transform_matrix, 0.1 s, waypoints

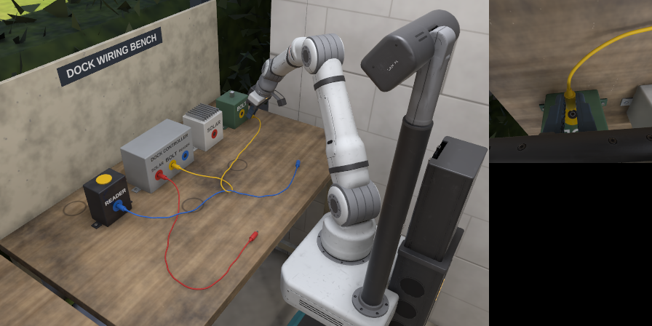R 623 -322 941, 42 1 -91, -3 100 0, 14. Camera -219 873 1761, 48 -65 -58, -81 -59 -1
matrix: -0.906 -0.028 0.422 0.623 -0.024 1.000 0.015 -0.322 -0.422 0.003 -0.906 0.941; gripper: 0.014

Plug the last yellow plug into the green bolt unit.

matrix: -0.906 -0.028 0.422 0.623 -0.024 1.000 0.015 -0.321 -0.422 0.003 -0.906 0.942; gripper: 0.000
